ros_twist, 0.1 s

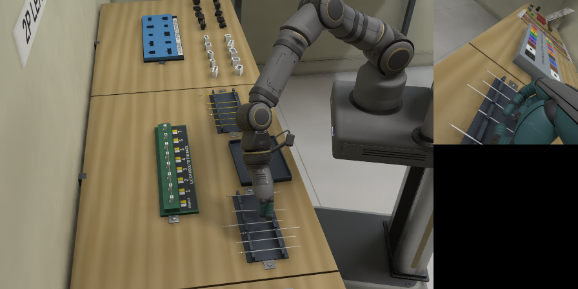R 331 454 837, -12 -4 -99, -14 99 -2, 6, tips 14 26 90, 15 52 92, 6 37 62. Base. Camera 324 1222 1647, 12 -77 -63, -99 -16 0

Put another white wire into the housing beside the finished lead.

twist: {linear: {x: -0.039, y: 0.162, z: 0.022}, angular: {x: 0.05, y: -0.03, z: 0.33}}
gripper: {position: 0.006}
thumb: {thumb_x: 0.000, thumb_y: 0.000, thumb_z: 0.000}
index: {index_x: 0.000, index_y: 0.000, index_z: 0.000}
middle: {middle_x: 0.000, middle_y: 0.000, middle_z: 0.000}
cmd_vel: {linear: {x: 0.000, y: 0.000}, angular: {z: 0.00}}
